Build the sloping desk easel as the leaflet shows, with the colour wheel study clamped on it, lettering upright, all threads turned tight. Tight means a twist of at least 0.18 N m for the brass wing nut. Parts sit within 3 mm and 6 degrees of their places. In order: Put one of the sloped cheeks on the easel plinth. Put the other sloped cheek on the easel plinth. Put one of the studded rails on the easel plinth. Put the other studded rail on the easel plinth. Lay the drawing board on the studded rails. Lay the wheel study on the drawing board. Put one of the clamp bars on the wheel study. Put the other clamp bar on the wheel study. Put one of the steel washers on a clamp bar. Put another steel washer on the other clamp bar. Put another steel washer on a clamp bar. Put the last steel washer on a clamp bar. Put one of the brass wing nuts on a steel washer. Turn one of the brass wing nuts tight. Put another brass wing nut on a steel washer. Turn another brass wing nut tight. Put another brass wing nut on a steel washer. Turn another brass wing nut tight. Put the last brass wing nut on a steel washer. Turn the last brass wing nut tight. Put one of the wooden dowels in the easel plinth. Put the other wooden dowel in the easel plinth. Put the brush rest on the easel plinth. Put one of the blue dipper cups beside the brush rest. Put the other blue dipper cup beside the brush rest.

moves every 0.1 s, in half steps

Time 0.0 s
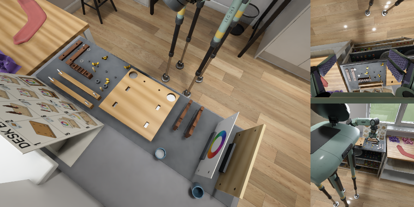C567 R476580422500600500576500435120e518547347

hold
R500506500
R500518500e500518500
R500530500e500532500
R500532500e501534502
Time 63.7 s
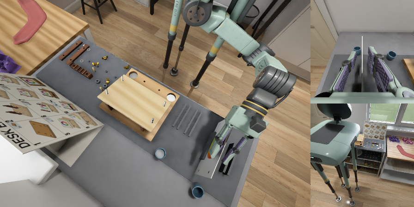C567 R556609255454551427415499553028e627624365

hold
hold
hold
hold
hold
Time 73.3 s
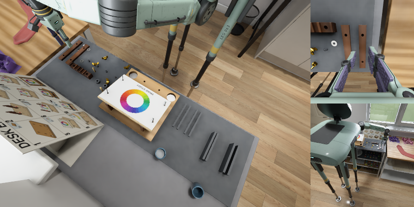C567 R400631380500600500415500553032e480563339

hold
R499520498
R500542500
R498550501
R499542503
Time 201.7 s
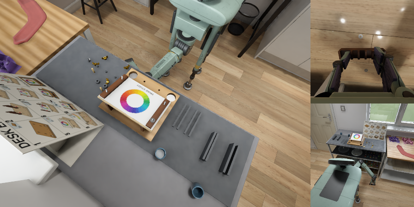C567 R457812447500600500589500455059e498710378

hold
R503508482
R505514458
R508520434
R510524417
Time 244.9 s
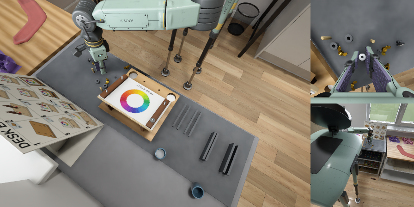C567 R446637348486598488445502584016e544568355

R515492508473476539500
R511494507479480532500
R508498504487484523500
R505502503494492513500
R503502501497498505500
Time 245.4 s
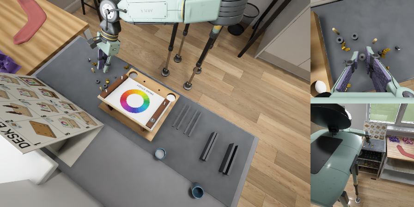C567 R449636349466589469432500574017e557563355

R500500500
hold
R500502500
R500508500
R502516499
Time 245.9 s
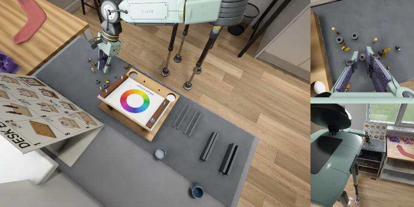C567 R449637349465588469432500574016e557564355

R502516499
R500512500
hold
hold
hold
R500502500500498500508
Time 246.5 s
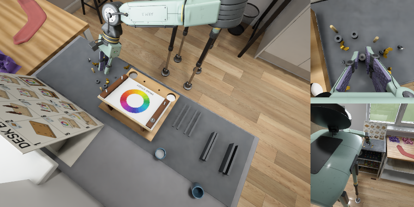C567 R449639349465588469432500574016e557565354

hold
hold
hold
R500502500504500494500
R499504498512500485500
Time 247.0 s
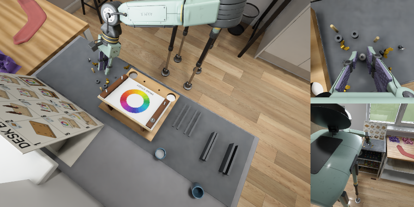C567 R449639349468590470432500573024e556565355

R499504498520500477500
R499504498523500473500
R498504501525500473500
R498502501525500475500
R500500500523500475500
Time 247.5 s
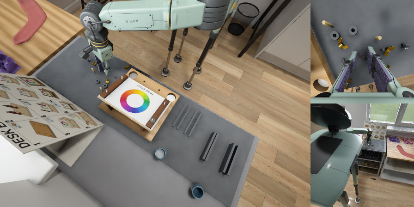C567 R449640349490599491432500573024e545567355

R499500498520500477500
R500500500515500482500
hold
hold
R500500500
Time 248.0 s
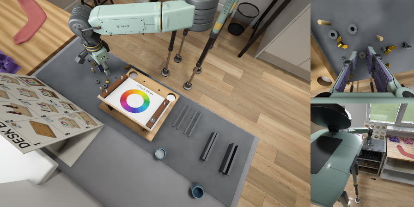C567 R449640349500600500432500573024e538570356

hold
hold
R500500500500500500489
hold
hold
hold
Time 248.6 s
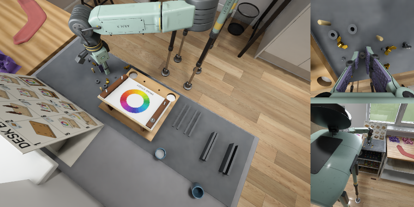C567 R449640349500600500432500573015e538570356

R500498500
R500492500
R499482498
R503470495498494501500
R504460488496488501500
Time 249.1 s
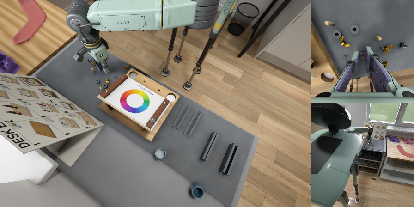C567 R449635348500600499430500571016e539568356

R513450470495480504500
R523442450494472506497
R530436437491462509500
R527436436491458509500e535474503
R527436436489456510500e535492499
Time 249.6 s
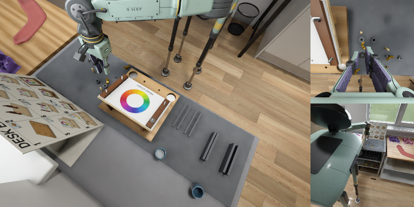C567 R455619335494599491412499547015e547560357

R529438436489454512500e535492499
R529438436490456514500e535496497
R529436436492458513500e528498497
R527442436494464513500e523494501
R524452439495470510500
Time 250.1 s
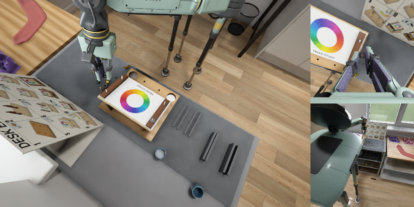C567 R463604318488597480401490512015e555559357

R515482455496480508500
R504510473497488505500
R500520487
R499508496
hold
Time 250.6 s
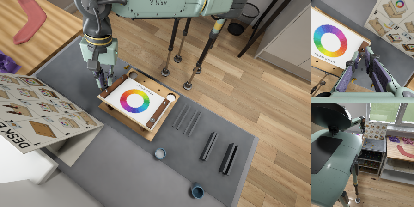C567 R464604313486597478401487505015e556559356

hold
R497516497
R496528495
R496534493
R494530496
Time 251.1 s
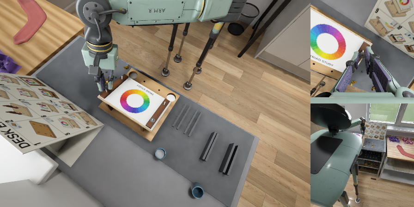C567 R463610312487597478401487505015e556561356

R494522496
R497514497
R499508498
R500508500
hold
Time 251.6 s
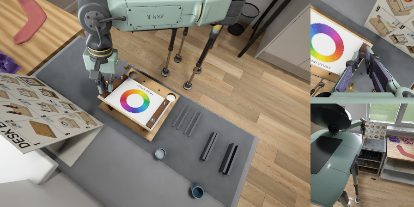C567 R462613311486597478401487505015e555563355

hold
hold
R499506498
R499514496
R499514496
hold
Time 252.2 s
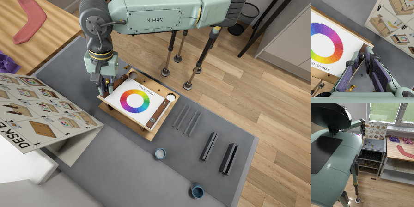C567 R462615311486597478401487505015e555564355

hold
hold
hold
R500500500500500500508
hold
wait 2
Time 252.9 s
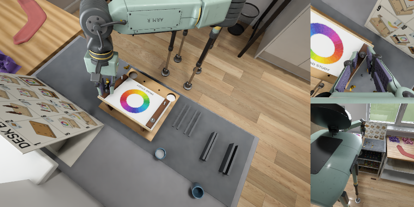C567 R462615311486597478401487505023e555564355

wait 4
R497502499
hold
hold
hold
R503484503500500500485
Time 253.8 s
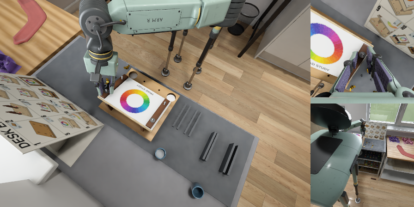C567 R462615311486597478401487505023e555564355

R503468509
R494464525503492501500
R481476544506484500500
R459502566511470501500
R443526582513460502500
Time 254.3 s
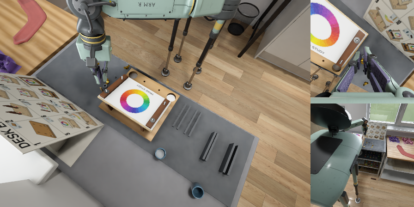C567 R456610322488598481402486488007e552560356

R434540594515450501500
R433540596517442501500
R432540599519438500500
R433540596518438498500
R432540594516440497500
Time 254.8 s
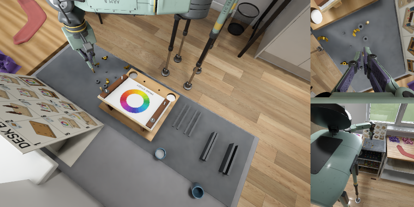C567 R439621347496600492421492439006e533563359

R433540596514444497500
R440542585511452496500
R448542572508464497500
R468542544504478499500
R486538521502488499500
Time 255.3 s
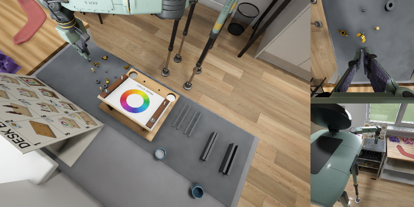C567 R426632365500600499446500416007e516568365

R499524503
hold
R500500500501500502500
hold
R500502500
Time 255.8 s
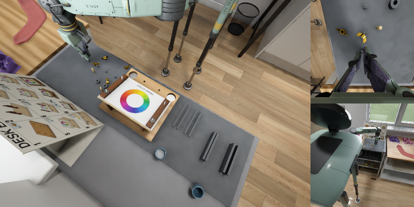C567 R426634365500600500447500415007e516569365

R501512497
R502522499
R500522500
R500514500
R500510500
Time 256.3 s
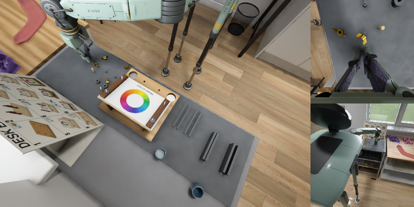C567 R426638365500600500447500415006e516571364

R500510500
hold
hold
hold
R500500500500500500493
hold
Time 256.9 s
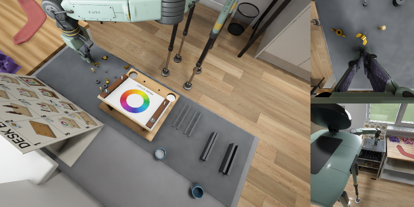C567 R426639365500600500447500415005e516572364

hold
hold
hold
hold
hold
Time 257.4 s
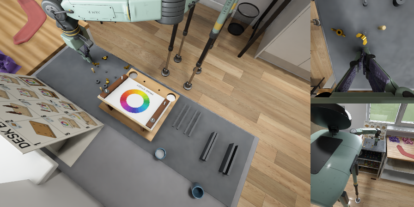C567 R426639365500600500447500415001e516572364

hold
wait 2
R500492500
R500482500500502500500
R501474497500510500500
R503474497500524500500
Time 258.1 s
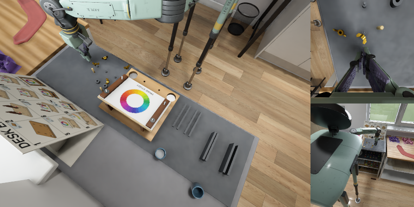C567 R426636365500600500444500417001e516570364

R513476489502546499500
R522478482502568499500
R528486476500586500500
R531494473500596500500
R531498473500600500500e530516482
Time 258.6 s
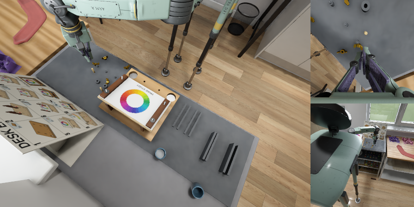C567 R431631361500600500409500457001e522570362

R529496473500600500500
R528496476500598500500
R528496476499600498500
R528498476499602498500
R528496476500602500500
